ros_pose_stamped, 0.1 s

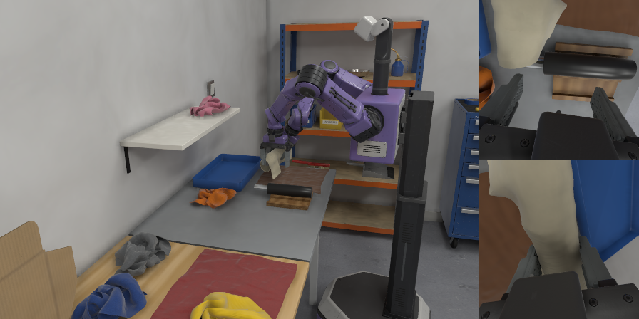R 485 23 134, 50 1 -86, 86 0 50, 52. L 430 206 152, 0 0 -100, -100 -1 0, 94. Base. Camera -137 1768 732, 40 -86 -32, -91 -42 -3
right_pose: {position: {x: 0.4848, y: 0.0230, z: 0.1343}, orientation: {x: 0.682, y: 0.683, z: 0.186, w: 0.182}}
right_gripper: {position: 0.0520}
left_pose: {position: {x: 0.4299, y: 0.2057, z: 0.1515}, orientation: {x: -0.711, y: 0.703, z: 0.002, w: 0.001}}
left_gripper: {position: 0.0938}
base: {forward: 0.0000, left: 0.0000, turn_left: 0.000}

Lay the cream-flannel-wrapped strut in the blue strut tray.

right_pose: {position: {x: 0.4837, y: 0.0230, z: 0.1371}, orientation: {x: 0.682, y: 0.683, z: 0.187, w: 0.183}}
right_gripper: {position: 0.0432}
left_pose: {position: {x: 0.4291, y: 0.2057, z: 0.1519}, orientation: {x: -0.711, y: 0.703, z: 0.001, w: 0.001}}
base: {forward: 0.0000, left: 0.0000, turn_left: 0.024}
